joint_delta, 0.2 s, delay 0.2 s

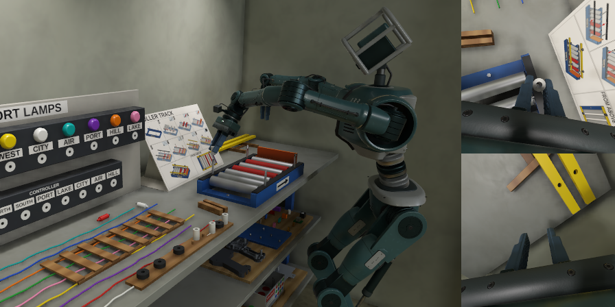R joints 112 66 -121 37 -76 90 -71, 429 -681 971, 0 0 -100, 63 -78 0, 30. L joints 106 4 -112 67 -99 80 97, 618 60 974, 43 30 -85, 57 -82 0, 18. Torso joints 356. Base. Camera 449 1520 1365, 7 -96 -27, -100 -8 4

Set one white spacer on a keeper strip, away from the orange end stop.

R500500500499500500500500 L485492494498488486512490 B500500500
